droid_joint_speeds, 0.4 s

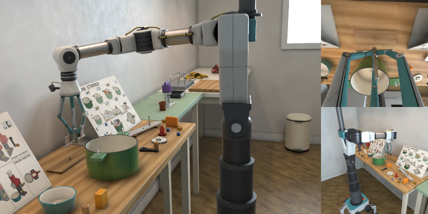R joints 86 18 -93 62 -92 84 -11, 631 -23 141, 0 0 -100, -57 -82 0, 10, tips 0 -11 199, 10 6 200, -10 6 200. Torso joints 463. Base. Camera -14 1135 542, 24 -94 -24, -97 -23 -4

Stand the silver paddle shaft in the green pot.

[0.13, 0.15, -0.02, 0.77, 0.08, 0.10, 0.47, 0.94, 0.000, 0.000, 0.000, -0.003, 0.001, -0.001, 0.004, -0.001, -0.001, -0.002, 0.000, 0.000, 0.000]
